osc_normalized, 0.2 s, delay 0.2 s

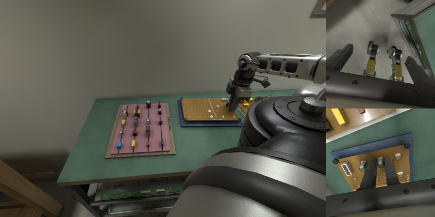R 176 -645 874, 0 0 -100, -64 77 0, 18. L 388 114 1023, 0 0 -100, 0 -100 0, 110. Base. Head -50 40. Camera 94 -65 1275, 49 -59 -64, -77 -64 0

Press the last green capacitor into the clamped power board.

[0.043, 0.059, 0.068, -0.001, -0.004, -0.063, 0.59, 0.000, 0.000, 0.000, 0.000, 0.000, 0.000, -1.00, 0.000, 0.000, 0.000, 0.000, 0.000]
